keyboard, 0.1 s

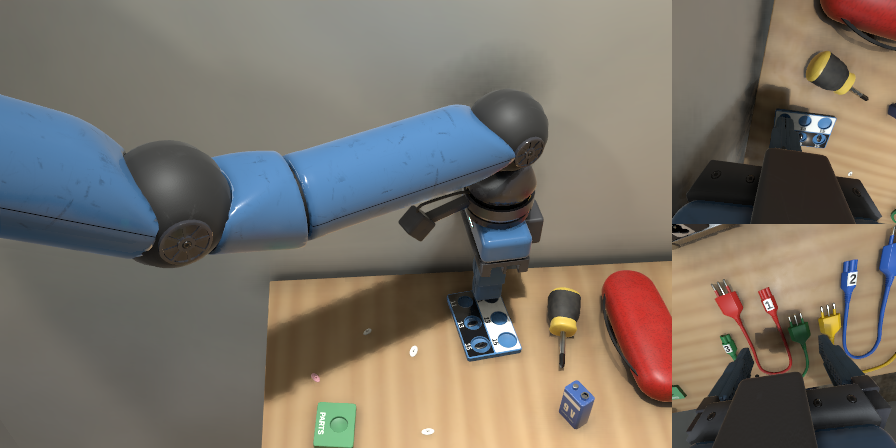R 43 673 133, 0 100 0, -5 0 -100, 94. L 129 708 580, 0 100 0, 12 0 -99, 0. Camera 737, -4 72 69, 100 6 0

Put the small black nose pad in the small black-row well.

L> a7 s1
